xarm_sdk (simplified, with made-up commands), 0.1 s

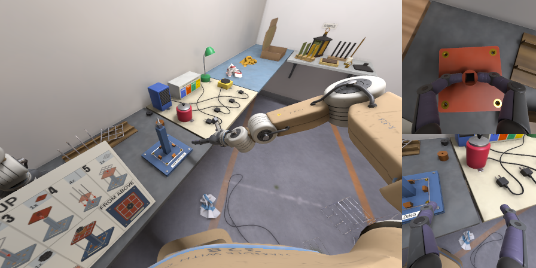R 529 -145 81, 73 29 -61, 37 -93 0, 126, tips 0 -72 146, 0 71 147. L 428 535 57, 25 47 -85, 88 -47 0, 21, tips 0 20 130, 0 -17 130. Base. Camera 102 -17 556, 68 -16 -72, -23 -97 0
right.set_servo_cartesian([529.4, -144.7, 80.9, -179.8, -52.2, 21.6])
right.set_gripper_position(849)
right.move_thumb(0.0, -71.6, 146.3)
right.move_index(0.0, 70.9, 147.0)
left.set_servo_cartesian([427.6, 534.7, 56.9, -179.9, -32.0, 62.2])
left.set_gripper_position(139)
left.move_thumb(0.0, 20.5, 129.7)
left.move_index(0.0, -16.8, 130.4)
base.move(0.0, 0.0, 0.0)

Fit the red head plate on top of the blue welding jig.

right.set_servo_cartesian([529.3, -145.0, 80.8, -179.8, -52.2, 21.6])
right.set_gripper_position(850)
right.move_thumb(0.0, -72.5, 146.3)
right.move_index(0.0, 70.6, 147.1)
left.set_servo_cartesian([427.4, 534.0, 110.7, -179.8, -32.0, 62.3])
left.set_gripper_position(40)
left.move_thumb(0.0, 7.0, 122.3)
left.move_index(0.0, 4.2, 117.8)
